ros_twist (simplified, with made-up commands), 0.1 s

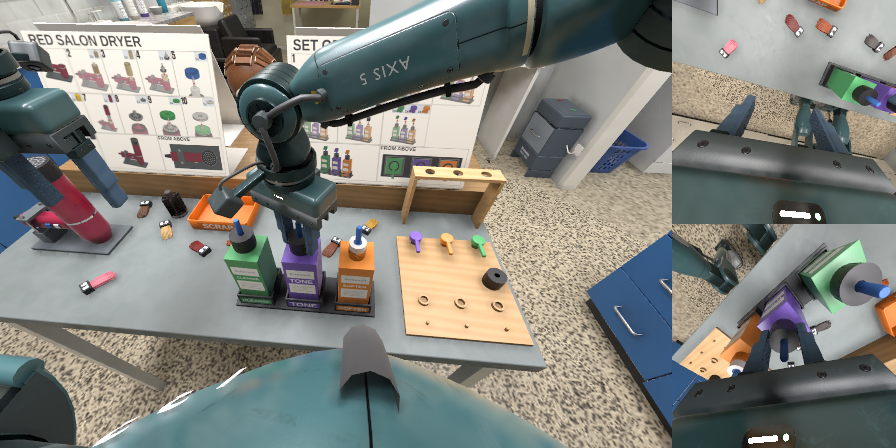R 365 87 157, 0 0 -100, 44 90 0, 36. L 331 352 257, 1 0 -100, 6 -100 0, 76. Base. Head 5 46. Camera 109 7 465, 69 6 -72, 9 -100 0

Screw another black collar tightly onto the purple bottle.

right_twist: {linear: {x: -0.003, y: -0.003, z: -0.001}, angular: {x: -0.02, y: -0.02, z: -1.44}}
right_gripper: {position: 0.020}
left_twist: {linear: {x: 0.000, y: 0.000, z: 0.000}, angular: {x: 0.00, y: 0.00, z: 0.00}}
left_gripper: {position: 0.076}
cmd_vel: {linear: {x: 0.000, y: 0.000}, angular: {z: 0.00}}
head: {pan: 0.00, tilt: 0.00}
